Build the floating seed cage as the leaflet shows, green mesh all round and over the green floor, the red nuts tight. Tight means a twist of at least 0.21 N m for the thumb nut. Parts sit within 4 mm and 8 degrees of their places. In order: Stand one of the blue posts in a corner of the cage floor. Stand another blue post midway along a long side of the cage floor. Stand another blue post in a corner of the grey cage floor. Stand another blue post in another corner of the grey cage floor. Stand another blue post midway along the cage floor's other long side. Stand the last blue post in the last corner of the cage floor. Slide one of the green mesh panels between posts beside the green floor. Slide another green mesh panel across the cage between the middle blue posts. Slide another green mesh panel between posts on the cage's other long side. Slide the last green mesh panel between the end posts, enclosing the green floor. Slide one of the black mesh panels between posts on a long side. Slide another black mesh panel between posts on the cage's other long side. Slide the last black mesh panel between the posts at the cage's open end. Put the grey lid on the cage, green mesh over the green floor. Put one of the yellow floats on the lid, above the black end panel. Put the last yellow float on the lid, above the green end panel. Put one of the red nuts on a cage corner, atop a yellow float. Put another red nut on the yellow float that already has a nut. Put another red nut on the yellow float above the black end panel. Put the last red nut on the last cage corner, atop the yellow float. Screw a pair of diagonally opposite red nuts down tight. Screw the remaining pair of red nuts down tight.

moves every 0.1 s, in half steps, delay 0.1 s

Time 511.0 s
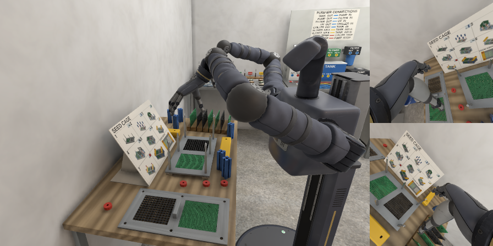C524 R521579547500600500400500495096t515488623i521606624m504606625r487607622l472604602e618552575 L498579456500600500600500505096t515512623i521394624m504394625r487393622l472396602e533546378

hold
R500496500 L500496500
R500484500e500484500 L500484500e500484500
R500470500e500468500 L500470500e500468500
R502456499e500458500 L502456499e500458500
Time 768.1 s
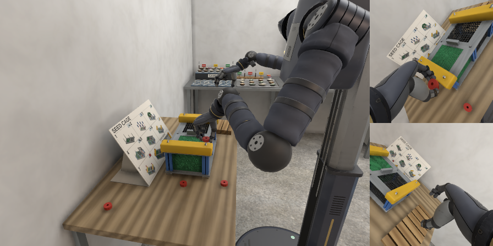C524 R554587578471596498405471492075t514502625i524591626m507592625r491540566l479539559e659558546 L516609458501600500577500437024t515475624i524437625m507436625r490457556l478458551e544569361

L502520538500508500500m500504499
L500530527500506500500r500500501
L501522514
hold
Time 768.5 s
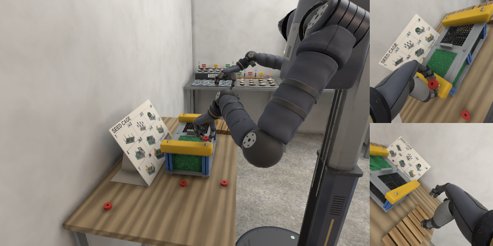C524 R554587578471596498405471492075t514502625i524591626m507592625r491540566l479539559e659558546 L517614465501600500574499433024t515476624i523437625m506436625r490457556l478458551e542572368

hold
hold
hold
L498502500
L498506500
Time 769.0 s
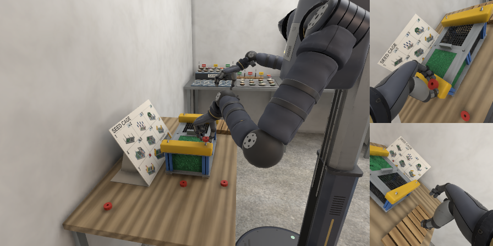C524 R554587578471596498405471492075t514502625i524591626m507592625r491540566l479539559e659558546 L517614465501600500574499433024t515476624i523437625m506436625r490457556l478458551e543572368

L498506502
L500504502
L500504500
L500508500
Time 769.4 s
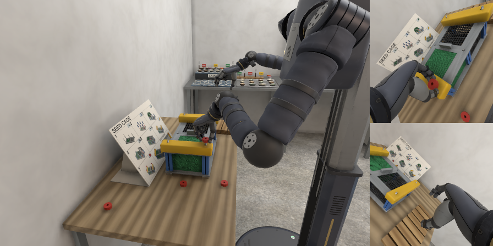C524 R554587578471596498405471492075t514502625i524591626m507592625r491540566l479539559e659558546 L517615466501600500574499433024t515476624i523437625m506436625r490457556l478458551e543572369

L500510500
L500510500
L500508498
hold
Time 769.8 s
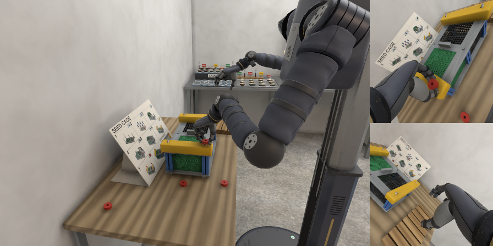C524 R554587578471596498405471492075t514502625i524591626m507592625r491540566l479539559e659558546 L517617466501600500574499433024t515476624i523437625m506436625r490457556l478458551e543573369

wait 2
L502500498
L501500496500508500500
L502500498500546500500e463462471
L502500498500586500500
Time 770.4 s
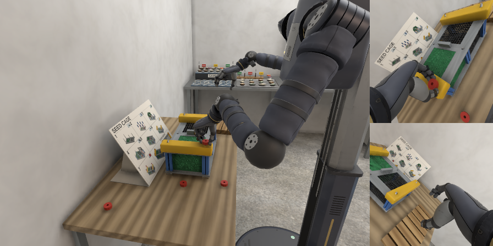C524 R554587578471596498405471492075t514502625i524591626m507592625r491540566l479539559e659558546 L517618466501600500572500431024t515475624i523436625m506436626r490457556l478458551e543572368

L502500498502598500500t500490498i500506499m500505498r500500499
R500500498 L502500498502594498500t500489497i500507498m499506497
L499500496500588498500i499507498
L500500498500584500500t500490498
